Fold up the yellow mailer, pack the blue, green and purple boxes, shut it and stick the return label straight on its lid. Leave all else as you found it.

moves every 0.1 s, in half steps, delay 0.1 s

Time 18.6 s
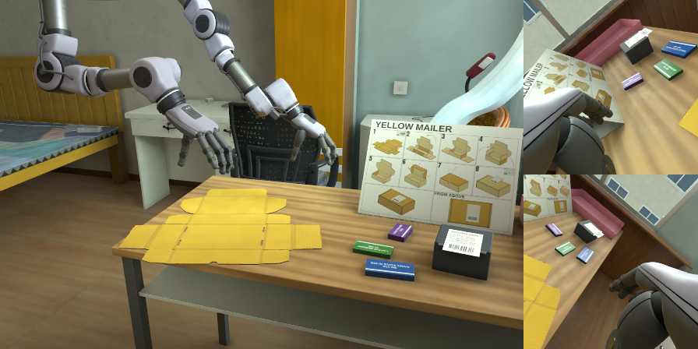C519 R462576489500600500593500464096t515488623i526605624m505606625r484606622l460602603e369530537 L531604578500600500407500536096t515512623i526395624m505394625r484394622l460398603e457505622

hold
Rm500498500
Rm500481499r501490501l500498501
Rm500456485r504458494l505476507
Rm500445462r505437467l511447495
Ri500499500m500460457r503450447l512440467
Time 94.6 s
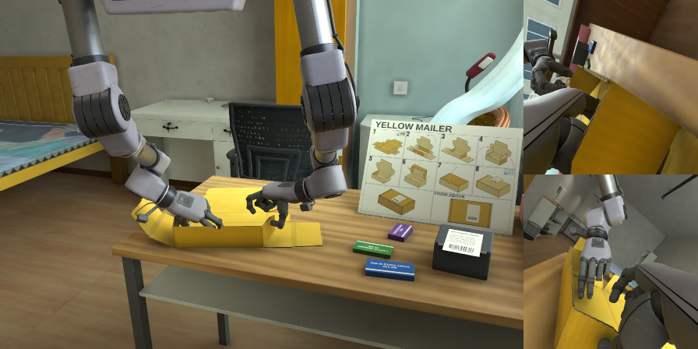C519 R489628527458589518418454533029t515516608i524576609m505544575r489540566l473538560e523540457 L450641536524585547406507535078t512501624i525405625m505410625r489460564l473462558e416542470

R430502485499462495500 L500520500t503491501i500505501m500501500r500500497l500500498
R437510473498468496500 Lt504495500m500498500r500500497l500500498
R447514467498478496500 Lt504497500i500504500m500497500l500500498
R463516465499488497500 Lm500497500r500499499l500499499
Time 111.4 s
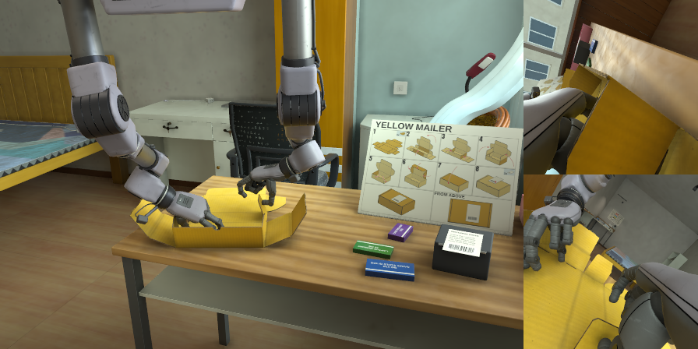C519 R490631565466594509410465525029t515516609i524576609m505544575r489540566l473538560e518546495 L450642537525585547406508534080t510501623i525404625m505406625r489460565l473463558e415542471

hold
hold
hold
hold
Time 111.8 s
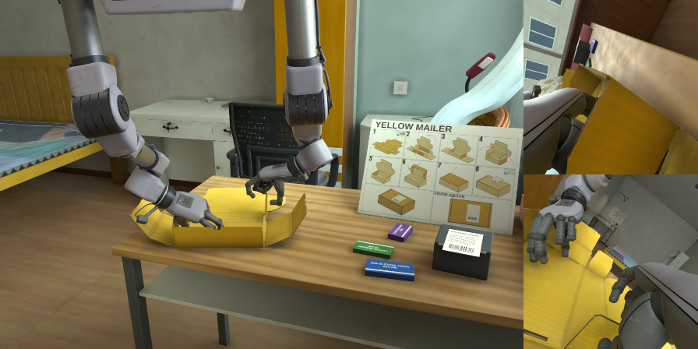C519 R492631565467594509409466525029t515516609i524576609m505544575r489540566l473538560e519546495 L450642537525585547406508534080t510501623i525404625m505406625r489460565l473463558e415542471

hold
R502504513520496489500t501500499
R504508525541492477500t501503499i500496500
R504510525544490477500t500504500i499495500
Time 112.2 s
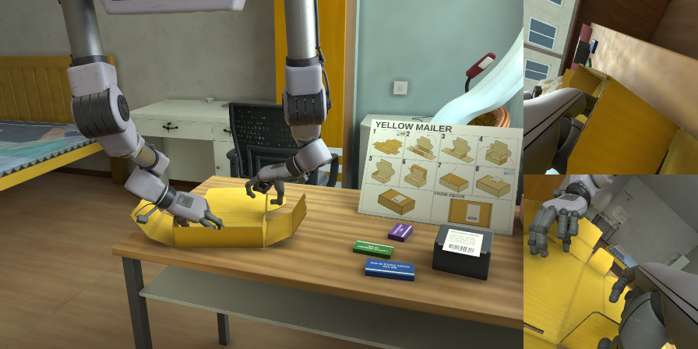C519 R493632568473594521406470517028t516517608i524575609m505544575r489540566l473538560e518546493 L450642537525585547406508534080t510501623i525404625m505406625r489460565l473463558e415542471

R507508520536492482500t500505500i500495500
R510508510520496489500t500505500i500496500
R511508502i500497500
R510506499t500503500
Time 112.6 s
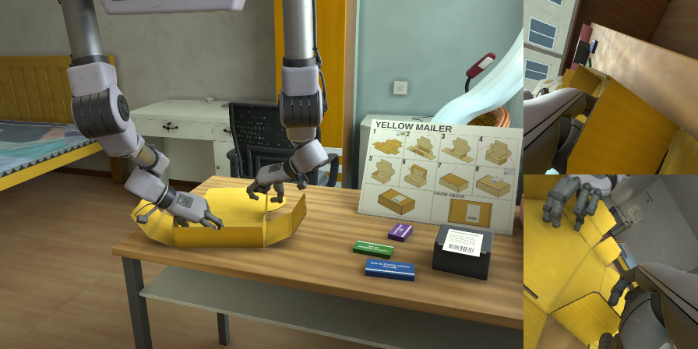C519 R494634571481591536403476509019t516522608i523569609m505544575r489540566l473538560e517546491 L450642537525585547406508534080t510501623i525404625m505406625r489460565l473463558e415542471

Rt500499500i500499500m500500499
Rt500503499i499495498m500500497r500501498l500500498
Rt500501500i500500501m500500499r500501500l500500499
Rt500502500i500498500
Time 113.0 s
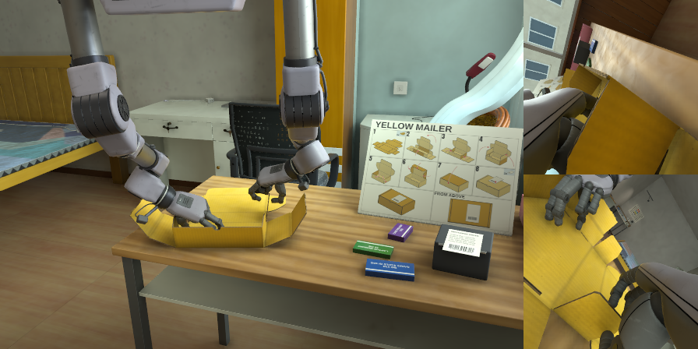C519 R495634571481591536403476509016t516525608i523567609m505544573r489541565l473538559e517546491 L450642537525585547406508534080t510501623i525404625m505406625r489460565l473463558e415542471

Rt500500501i500502501m500500502r500500501l500500501
Rm500500501
R501502498i500502500
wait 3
Rt500504499i500497500
Rt500505499i500495500
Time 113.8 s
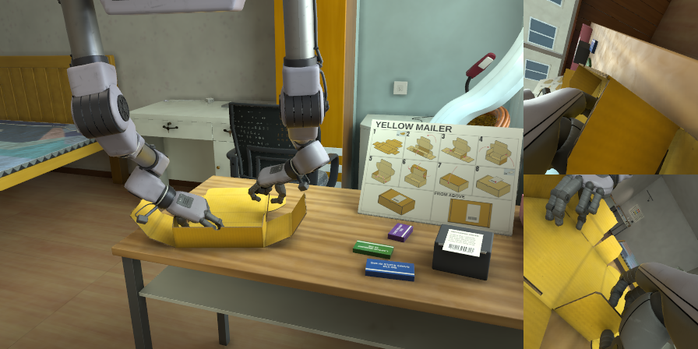C519 R495634571481591536403476509016t516525609i523568609m505544574r489540566l473538560e517546492 L450642537525585547406508534080t510501623i525404625m505406625r489460565l473463558e415542471

Rt500505500
Rt500502500i500495500
Ri500495500
Rt500501500i500495500
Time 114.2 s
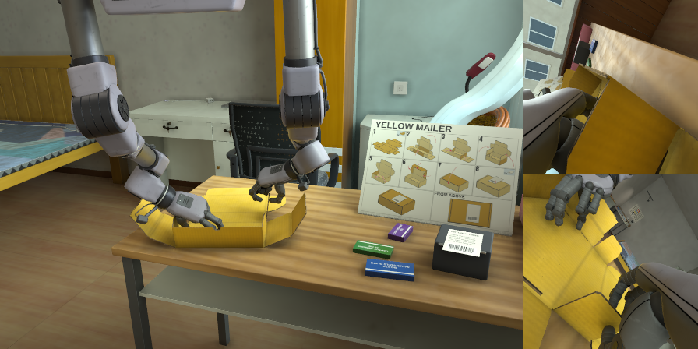C519 R495634571481591536403476509008t516530608i522562609m505544574r489540566l473538560e517546492 L450642537525585547406508534080t510501623i525404625m505406625r489460565l473463558e415542471

Rt500502500i500495500
Rt500504500i500495500
Rt500499500i500495500
Ri500495500
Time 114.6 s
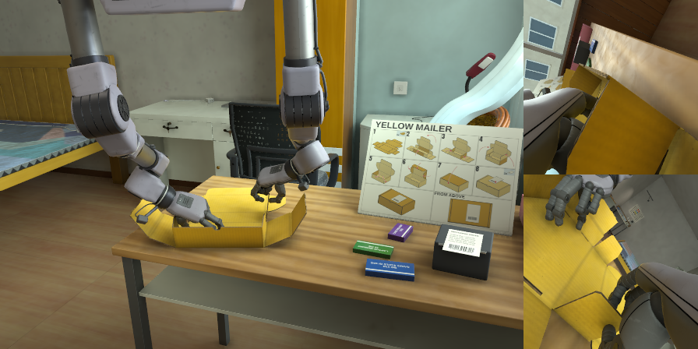C519 R495634571481591536403476509003t516531609i522556610m505544574r489540566l473538560e517546492 L450642537525585547406508534080t510501623i525404625m505406625r489460565l473463558e415542471

Ri500495500
Rt500504499i500498499
Rt501511497i500494496m500500498r500500498l500500498
Rt501517494i499490493m500500497r500500497
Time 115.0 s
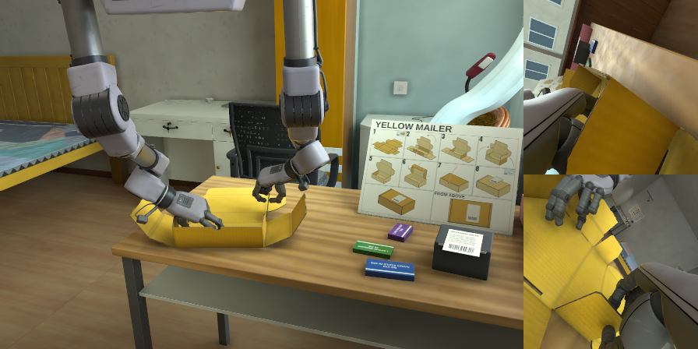C519 R495634571481591536403476509001t516531608i521551609m505544574r489540566l473538559e517546492 L450642537525585547406508534080t510501623i525404625m505406625r489460565l473463558e415542471

Rt502518491i499488491r500500497l500500497
Rt502518491i499491493m500500497r500500497
R496496495t502519491i499490493m500500497r500500497l500500498
R494490487r500500497l500500498
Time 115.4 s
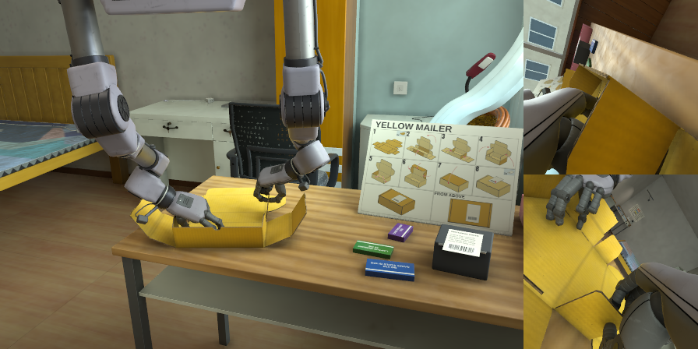C519 R495634571481591536403476510000t516534608i521547607m505545573r489541562l473538556e517546491 L450642537525585547406508534081t510501623i525405625m505406625r489460565l473463558e415542471

R492486477m500500497r500500497l500500498
R491482467501500503500m500500497r500501497l500500498
R491482456501500505500
R490488446500498507500t505518490i499489491m500500497r500501498l500501498
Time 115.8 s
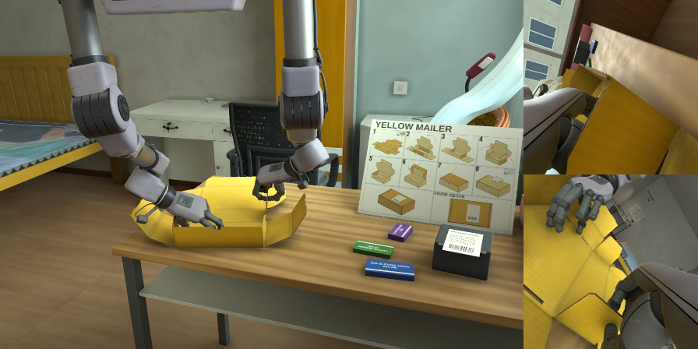C519 R494631567481591537403476510000t513535609i521547608m505547570r488541558l473538554e516546483 L450642537525585547406508534080t510501623i525404625m505406625r489460565l473463558e415542470

R489494438499498509500
R488504433498498508500t507515492i499486488m500500497r500501499l500501498
R490516434498498508500
R489524438499498506500t507513495i499484486m500500498r500501499l500501499
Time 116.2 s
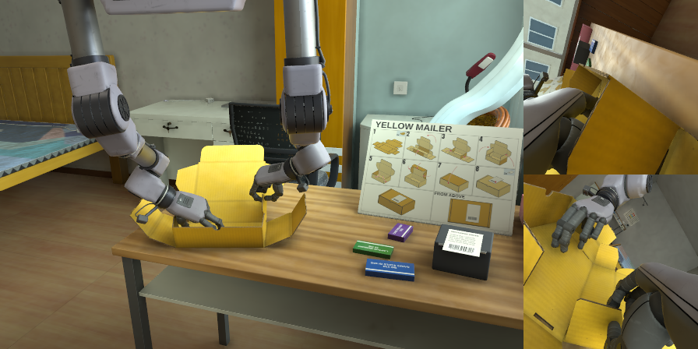C519 R492629557477590538405471510000t512537606i521551610m505547566r488542556l473539552e517545473 L450642537525585547406508534081t510501623i525405625m505406625r489460565l473463558e415542470

R491532444499498506500
R492538454t506511498m500499498l500501500
R496538467t505510500i499482485
R497538477
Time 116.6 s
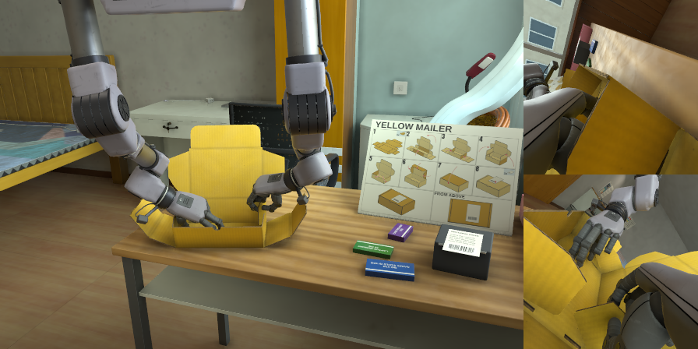C519 R491634547473589538406468510000t515539603i521553611m505546564r488543556l472540551e518545470 L451642537525585547406508534081t510501623i525405625m505406625r489460565l473463558e415542471

R498532487t502512498i499483487m500499499 L498504499496502502500
L498474503489502498500
R498522499 L499460506488502497500
L497470505492502498500i500499500r500500501l500500501
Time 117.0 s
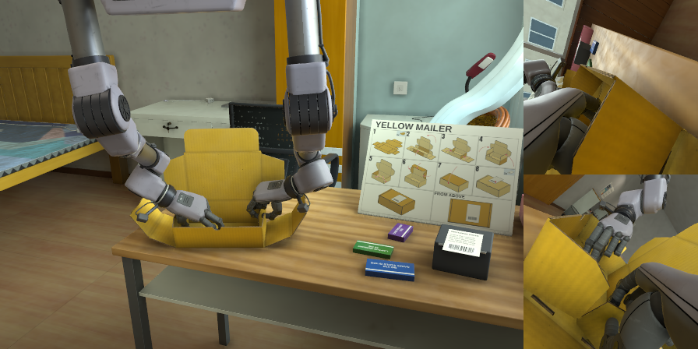C519 R491636545473589538406468509000t517538604i521552611m505547562r488543556l472540551e518545470 L451638537526586543407511535080t514501624i525406625m505406625r489460565l473463558e416542470

Li500499500
hold
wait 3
L496500502
hold
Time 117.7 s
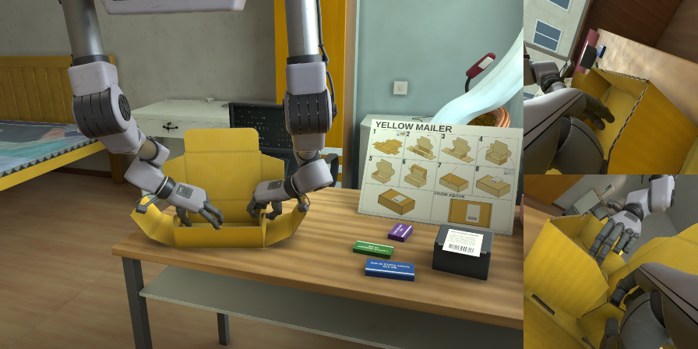C519 R491636545473589538406468509000t517538604i521552611m505547562r488543556l472540551e518545470 L451636537527587541407512535080t515501624i525406625m505406625r489460566l473463559e416542470

hold
hold
L497442501491500488500t500495500i500504500m500504500
L495388501479500476500t500491500i499507500m500507500
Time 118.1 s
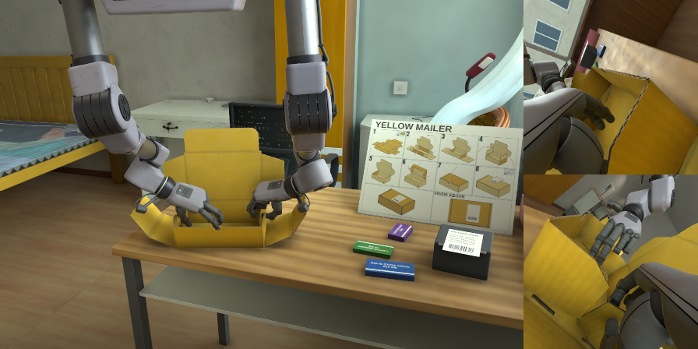C519 R491636545473589538406468509000t517538604i521552611m505547562r488543556l472540551e518545470 L451632537529587539408516535078t515499624i525406625m505407625r489460566l473463559e415541468

L466380503474494478500t500489500i499510500m500510500
L437410505473488487500t500489500i499510500m500511500
L401440507469480494500t500495500i499511500m500511500
L377466510468474500500t500496500i500505500m500505500
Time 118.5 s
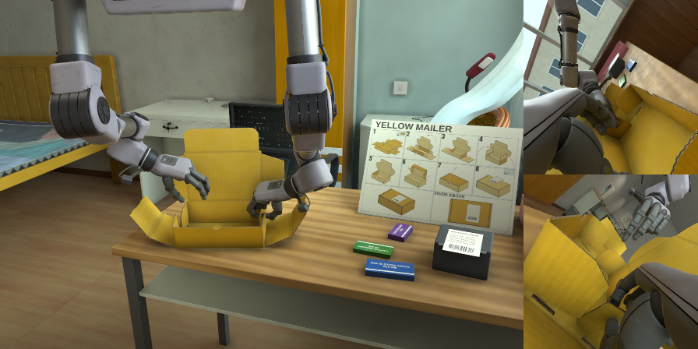C519 R491636545473589538406468509000t517538604i521552611m505547562r488543556l472540551e518545470 L440612537536590524408531522052t515487624i524419625m505420625r489460566l473463559e401540463

L362480510467472502500t500497500i500504500m500504500
L357486507469470501500t500496500
L360500502485460498500t500498500i500502500
L365518494502450492500t501491499i500505499m500505499r500500498l500500499
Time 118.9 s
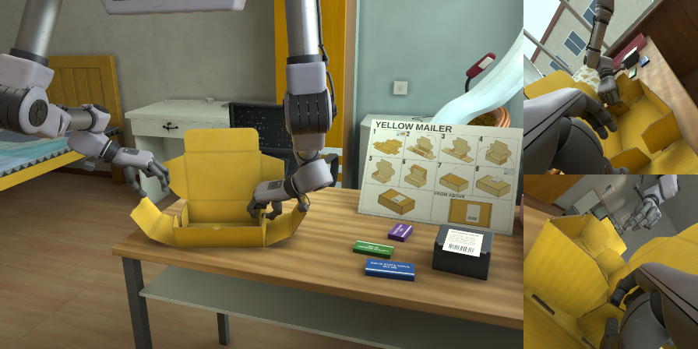C519 R491636545473589538406468509000t517538604i521552611m505547562r488543556l472540551e518545470 L411610539532594514406533494045t515484624i523423625m505424625r489460566l473463559e369534463

L366538487513446489500t501500500i500501500m500500501r500501500l500500501
L376554491518452489500t500501500i500499500m500499500l500500501
L408570495516468493500r500500501
L450582499511486493500
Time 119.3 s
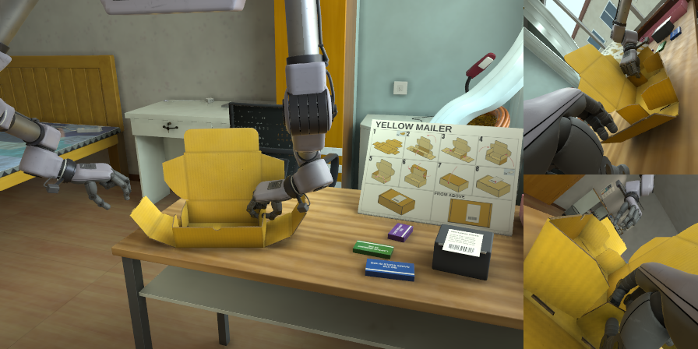C519 R491636545473589538406468509000t517538604i521552611m505547562r488543556l472540551e518545470 L387620537531589532414541468043t515483624i523424625m505424625r489460566l473463560e353525465

L492586502505496491500
L513580501502502492500
L537560500500510493500
L553538501497518494500
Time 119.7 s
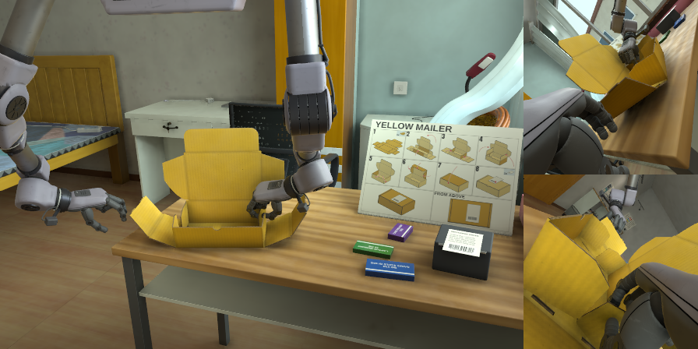C519 R491636545474589538406468509000t517538604i521552611m505547562r488543556l472540551e518545470 L390636538537586535417548471044t515483624i523424625m505424625r489460566l473463560e364536480

L556522503494524494500
L554510506491526495500
L550484506490528497500
L548458505491526499500
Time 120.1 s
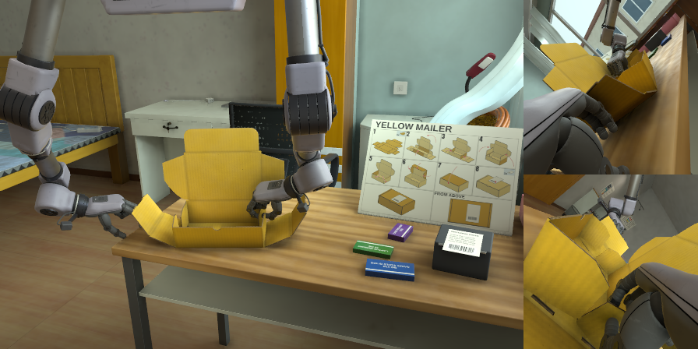C519 R491636545474589538406468509000t517538604i521552611m505547562r488543556l472540551e518545470 L402637539546585524415551484044t515483624i523424625m505424625r489460566l473463560e371540486

L545448503493524500500
L544450504493524500500
L545458505492524498500
L550464506492524498500
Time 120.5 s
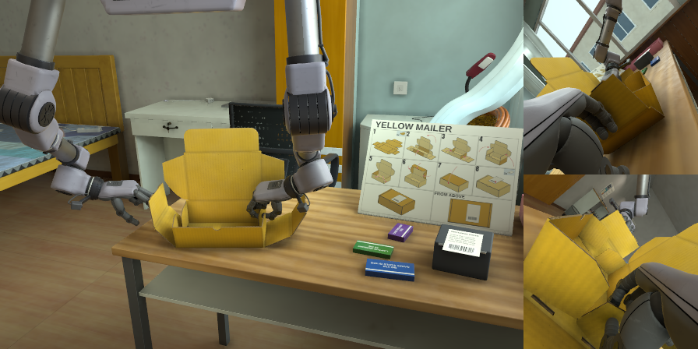C519 R491636545474589538406468509000t517538604i521552611m505547562r488543556l472540551e518545470 L412627539549586510413550496044t515483624i523424625m505425625r489460566l473463560e374540481

L555472504496516500500m500498500
L562480501497508501500m500498501
L565490496
R497520501 L565498496
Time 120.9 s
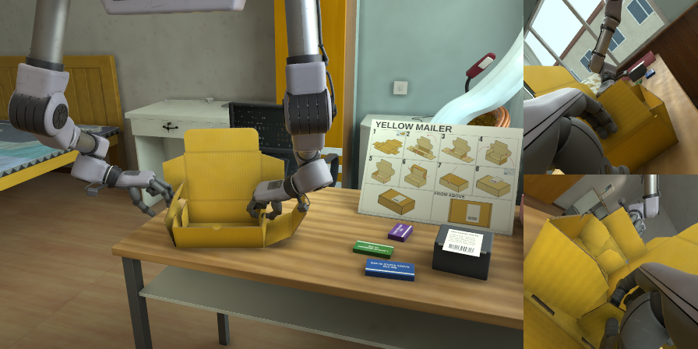C519 R491636545474589538406468509000t517538604i521552611m505547562r488543556l472540551e518545470 L425623539550587504413550502044t515483624i523425625m505423626r489460566l473463560e382542478

R501508503 L565506496501500503500i500498501
R501498505500500500500 L559516497500500507500i500496501
R501496505 L546528501500500516500
L535544504500498523500i501491502
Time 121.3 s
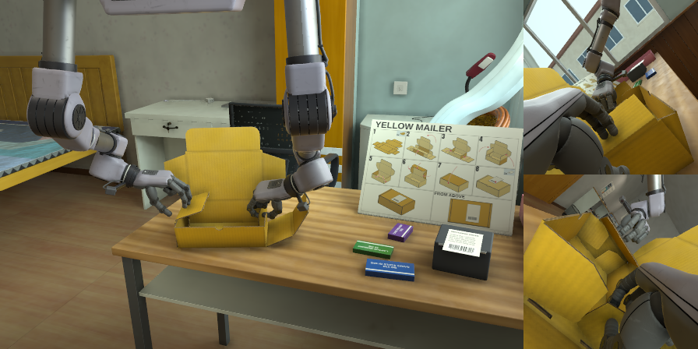C519 R491635546474589538406469510000t517537606i521553612m505545563r488543556l472540551e518545470 L435623538546589503411546502041t515483624i523430623m505423625r489460566l473463560e393544476

Rt501515494i499483485 L527554502502498533500i501490503
R507500500500500500500 L505500499501500498500i501488504m500499501
L508502498501498491500i501487505
L503508502i501488503
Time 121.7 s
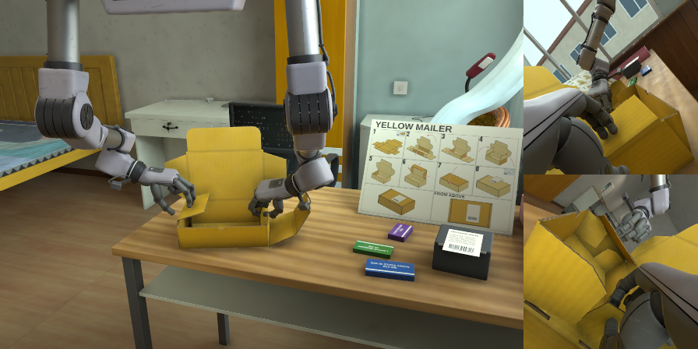C519 R492635546475589538406469510000t515538606i521551610m505545562r488543556l472540551e519545470 L436623538545589502411545503046t515483624i524420626m505423625r489460566l473463560e394544476

Ri499485488 Li500499500
Li500505499m500499501
Li499507498
Li500504499
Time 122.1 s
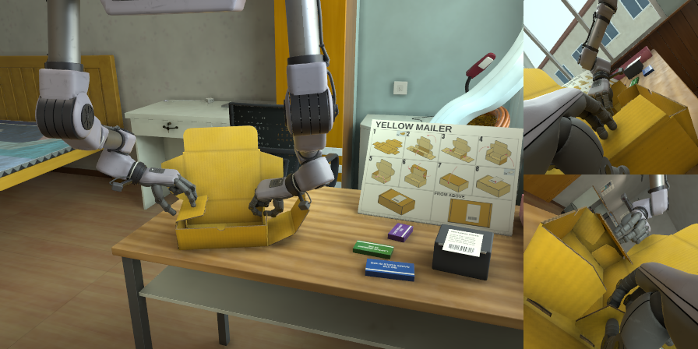C519 R492635547475589538406469510000t515538606i521551610m505545563r488543556l472540551e519545470 L437623539544590503410544503045t515483624i523421626m505424625r489460566l473463560e395544476

L498506499499500502500m500498502
L499508497499496502500m500499501
L503514490500488504500t500496500i500502500m500501500l500500499
R498502496 L506522485501482505500t500500501i500501500m500500501
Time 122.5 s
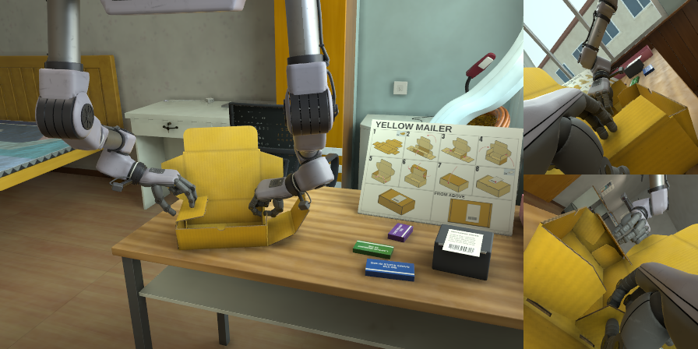C519 R492635547475589538406469510000t515538606i521551610m505545563r488543556l472540551e519545470 L437624538543590504410543499044t515482624i523423625m505424625r489460566l473463560e395544474

L507530488500486507500m500499501
L506534490500494507500
L507538492500500512500i500499501l500500501
Rt503514493i499485489 L508540493499500513500
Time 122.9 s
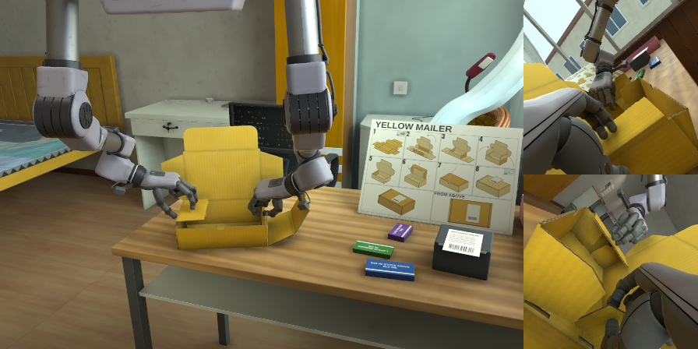C519 R491635547474589539406468510000t515538606i521551610m505545563r488543556l472540551e519544470 L437625538541591508409542495045t515483625i523423624m505423624r489460566l473463559e396543472

L509540492i500500502m500499503
hold
L509540492499498513500
Li500500502
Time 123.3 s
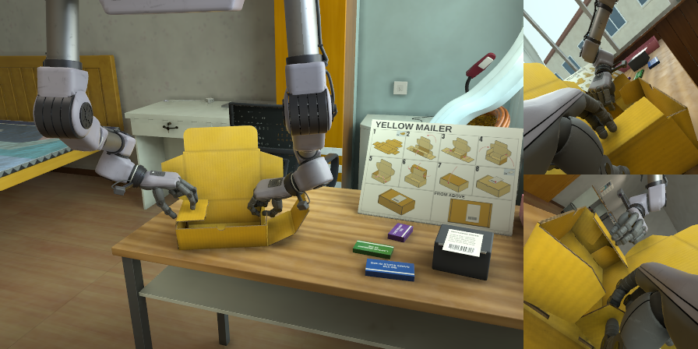C519 R491635547474589539406468510000t516538606i521551611m505545563r488543556l472540551e519544470 L437625538541591507409542495045t515483625i523423624m505423624r489460566l473463560e396543472

Lm500499503
Lt499509499m500500502
Lt498516500
Lt497518500
Lt497519498
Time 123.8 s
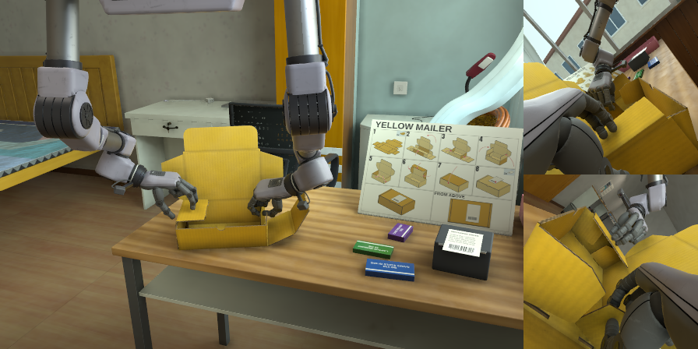C519 R491635547474589539406468510000t516538606i521551611m505545563r488543556l472540551e519544470 L437625538541591507409541495056t513495625i523423624m505424624r489460566l473463560e397543472

Lt497519496
Lt498518494
Lt498515494i500500501m500500501
Lt499514493
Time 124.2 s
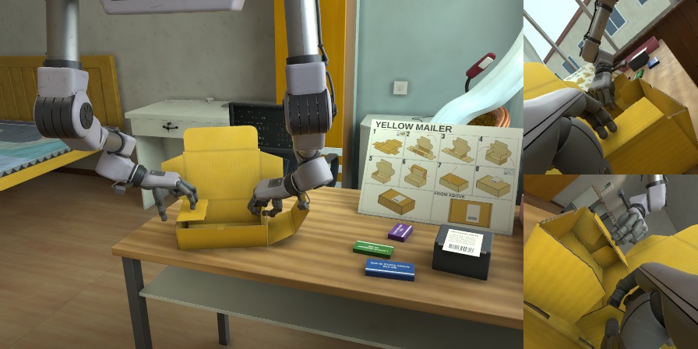C519 R491635547474589539406468510000t516538606i521551611m505545563r488543556l472540551e519544470 L437625538541591507409541495080t510519620i523423624m505424624r489460566l473463560e397543472

Lt499509495
hold
Lm500500502
Li500500501m500500501
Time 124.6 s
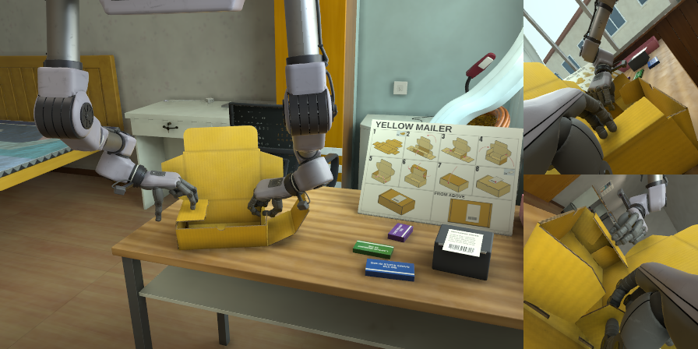C519 R491635547474589539406468510000t516538606i521551611m505545563r488543556l472540551e519544470 L437625538541591507409541495091t509529614i523423623m505424623r489460566l473463560e397543472

Rt504515492
L507536492500498512500
R503502495 L500524496500500507500
L497512498500500504500
L498504499
L501498498i500501500
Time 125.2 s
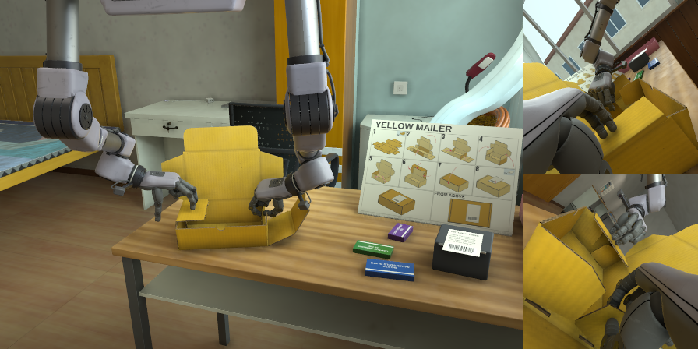C519 R492635547475589539406468510000t516538606i521551611m505545563r488543556l472540551e519545470 L437625538542591506410542495092t509529614i523423624m505423624r489460566l473463560e395543472

hold
hold
Li500499500
hold
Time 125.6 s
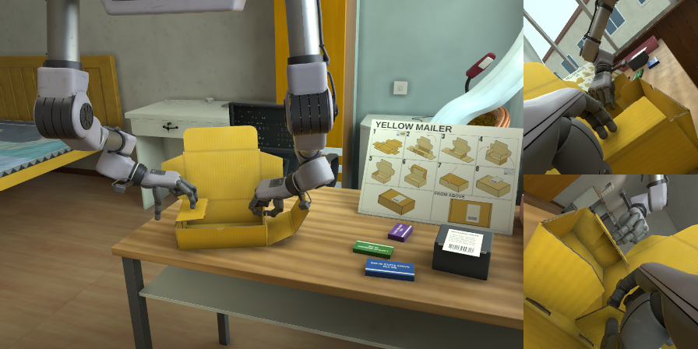C519 R492635547474589538406468510000t516538606i521551611m505545563r488543556l472540551e519545470 L437624538540591507409540495091t509529614i523424624m505424624r489460566l473463560e396543471

Ri499486490 L497504501500500500500i501490500m500491500
Li501488500m500488502
Li501488500m500488502
Li501492500m500488501
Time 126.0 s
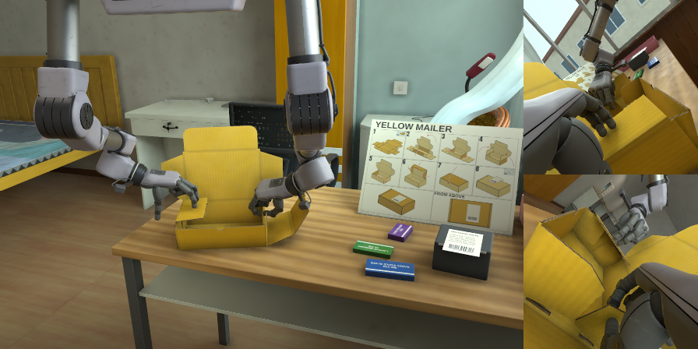C519 R492635547474589538406468510000t516538606i521551611m505545563r488543556l472540551e518545470 L437624538540591507409541495096t509529614i524413624m505414625r489460566l473463560e396543472

Li500495500m500488500
L498502499i500496500m500488499
Li500497500m500488499
Lm500488498
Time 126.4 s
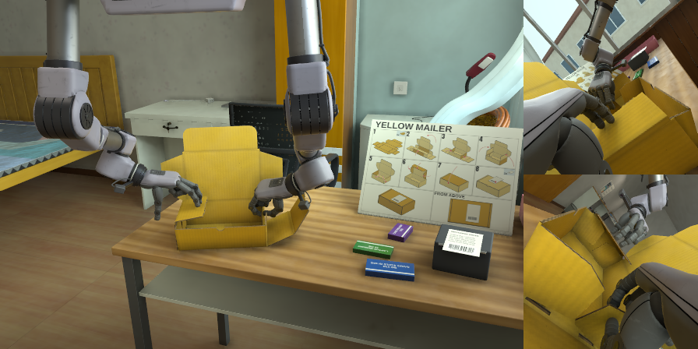C519 R492635547474589538406468510000t516538606i521551611m505545563r488543556l472540551e518545470 L437624538540591507409540495096t509530614i525406624m505400625r489460566l473463560e396543472

Li500498500m500488497
Lm500488497
Li500499501m500488496
Lm500491497
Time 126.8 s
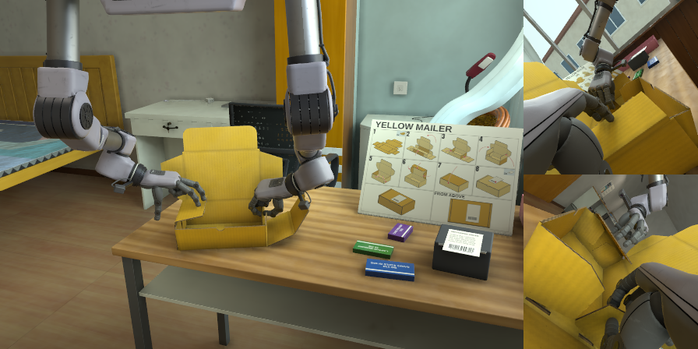C519 R492635547474589538406468510000t516538606i521551611m505545563r488543556l472540551e518545470 L437624538540591507409540495096t509529614i525404624m505384622r489460566l473463560e396543472

Lm500493498
Li500501500
Li500500499m500496499
L501502498i500497498m500496499
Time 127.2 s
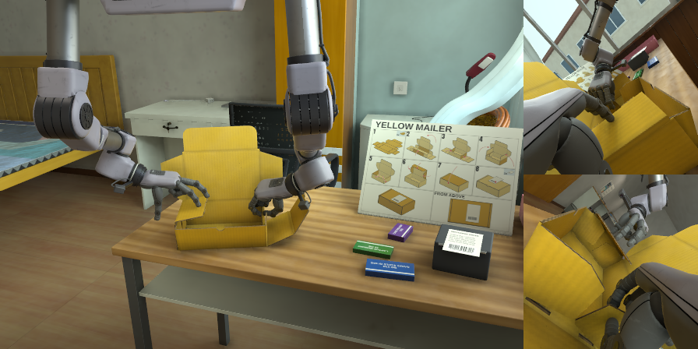C519 R492635547474589538406468510000t516538606i521551611m505545562r488543556l472540551e518545470 L437624538540591507409540495096t509529614i525404625m505375619r489460566l473463560e396543472

Lm500496499
L501502498i500498499m500497500
Li500501500m500498500
Li500504501
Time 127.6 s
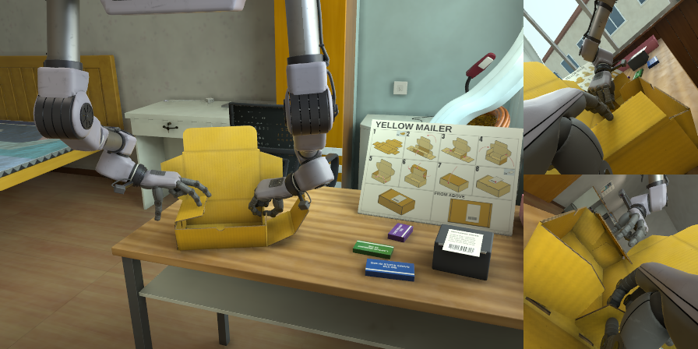C519 R492635547474589538406468510000t516538606i521551611m505545562r488543556l472540551e518545470 L437624538540591507409540495096t509529614i525402623m505370619r489460566l473463560e396543472

Li499506502
L498502492495488504500
Rt504515491i499486491 L497502485492470507500i499505502
L499502474486456508500
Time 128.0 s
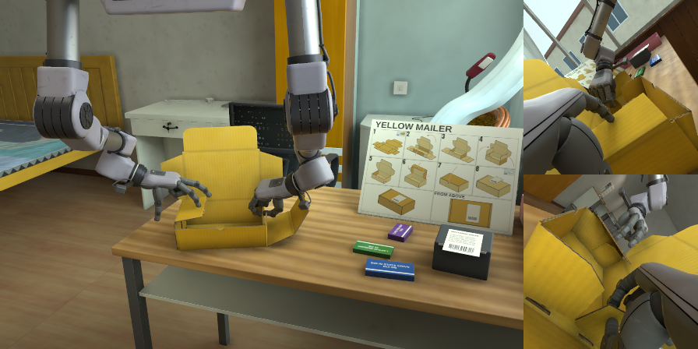C519 R492635547474589538406468510000t516538606i521551611m505545562r488543556l472540551e518544470 L437625536537592507409538485096t509529614i525406625m505370618r489460566l473463560e397542467

L500500472479446509500i500502501
L504498470474440506500i500500499
L505498471472438500500i500496498
L510500471471438495500i501495498
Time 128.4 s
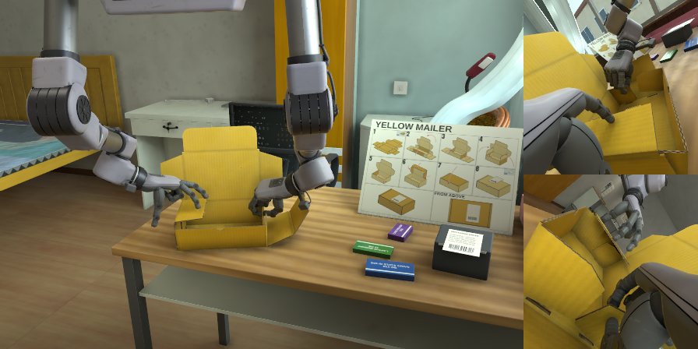C519 R492635546474589538406468510000t516539606i521552611m505545562r488543556l472540551e518545470 L437624531532595505423529443096t509529614i525405625m505370618r489460566l473463560e403536454

L512500475472440488500i501495498
L515500478477444484500i500498499
L514502480483446481500i500502500
L516504484497452485500i499506502
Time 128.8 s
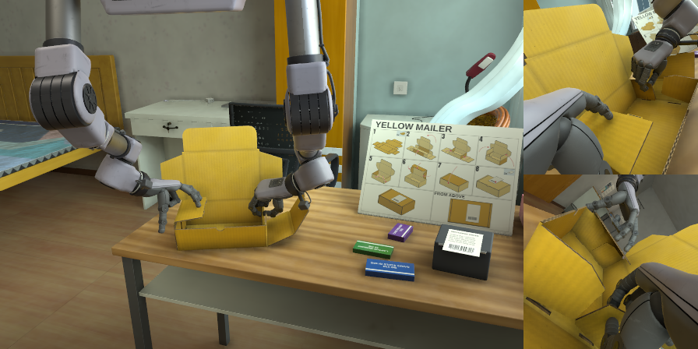C519 R492635546474589538406468510000t516539606i521552611m505545562r488543556l472540551e518545470 L440624526541591503456522413096t509529614i525401623m505370618r489460566l473463560e409531446

L515508486511460493500
L511508488516472500500i499505502
L506508494517484507500i499506502
L501504498512492507500
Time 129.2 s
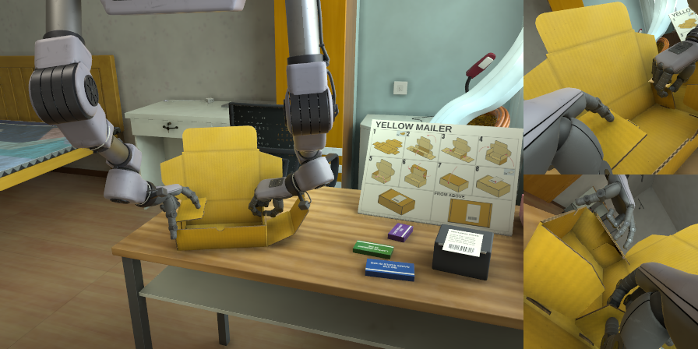C519 R492635546474589538406469510000t516539606i521552611m505545562r488543556l472540551e518545470 L443625525540589521477532408096t509529614i525405625m505370618r489460566l473463560e411528442

Li499505501
Li500502500
Li500497498
Lt500499501i501495498
